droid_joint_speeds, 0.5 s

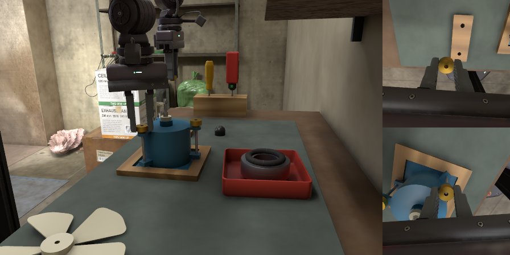R joints 90 14 -126 93 -54 -3 -125, 426 -53 964, 1 0 -100, -91 -42 -1, 22. L joints 76 58 -96 111 -75 -14 139, 407 245 1027, 0 0 -100, -4 -100 0, 23. Torso joints 930. Base. Camera 656 -604 1131, -22 93 -29, 98 22 -3

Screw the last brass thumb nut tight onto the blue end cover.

[-0.28, 0.17, 0.39, -0.05, -0.29, -0.22, 1.74, 1.00, 0.00, 0.00, 0.00, 0.00, 0.00, 0.00, 0.00, 1.00, 0.000, 0.000, 0.000, 0.000]
